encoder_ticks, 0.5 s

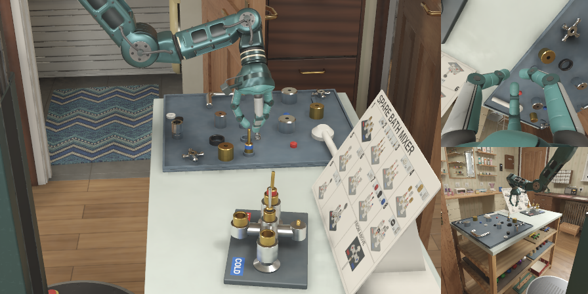R joints -3 28 79 -41 -99 -104, 541 -47 147, 1 0 -100, -13 99 0, 20, tips 0 -19 152, 16 9 153, -16 9 152. Torso joints 809. Base. Camera 382 -1628 956, 4 87 -48, 100 -5 -1
2013,2363,2943,1586,918,868,20,0,-19,152,16,9,153,-16,9,152,809,0,0,2048

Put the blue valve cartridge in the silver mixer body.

1893,2416,2788,1591,838,1118,20,0,-18,152,16,9,152,-15,9,152,809,0,0,2048
